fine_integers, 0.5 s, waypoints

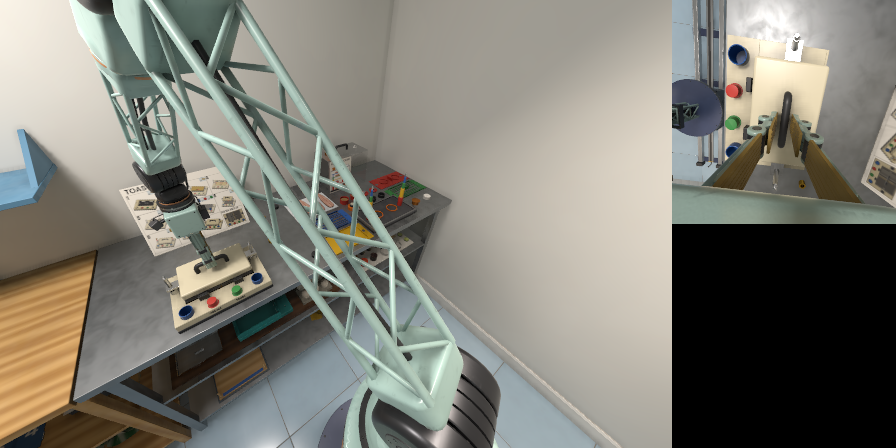R 746 228 132, 0 0 -100, 100 -1 0, 26. Base. Camera 50 161 743, 63 -44 -64, -57 -82 0
74568,22765,13175,-22311,-22103,78,2643,0,0,0

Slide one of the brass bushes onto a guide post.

76281,20955,17229,-22313,-22104,74,4041,0,-7,0
